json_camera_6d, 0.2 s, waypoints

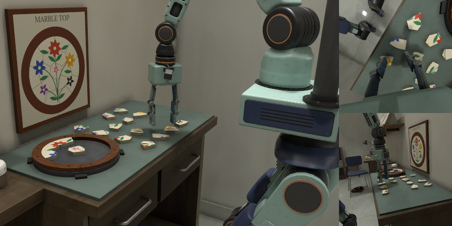R -22 16 1244, -4 95 31, -92 8 -39, 61. Base. Camera 468, 4 -95 -31
{"arm": {"position": [-0.022, 0.016, 1.244], "rotation": [0.397, 0.302, -0.867, -0.917, 0.085, -0.390], "gripper": 0.061}, "base": [0.000, 0.000, 0.000]}

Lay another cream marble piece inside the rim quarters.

{"arm": {"position": [-0.001, 0.016, 1.262], "rotation": [0.389, 0.302, -0.870, -0.920, 0.090, -0.381], "gripper": 0.061}, "base": [0.000, 0.000, 0.000]}
